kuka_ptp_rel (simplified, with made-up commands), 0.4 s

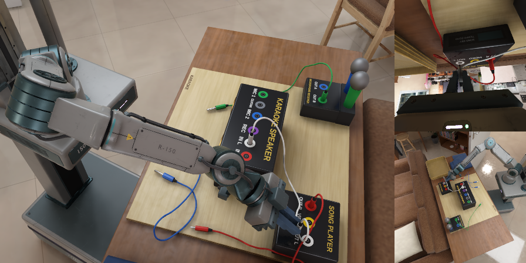R joints 43 57 57 90 -100 21 58, 794 -53 116, 76 11 -64, -15 99 -1, 11. Torso joints 500. Base. Camera 769 -446 845, -31 55 -77, 87 49 0

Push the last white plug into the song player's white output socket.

PTP_REL {A1 1.09, A2 -3.08, A3 1.31, A4 4.74, A5 -3.45, A6 1.09, A7 5.99}
GRIP(0.0)
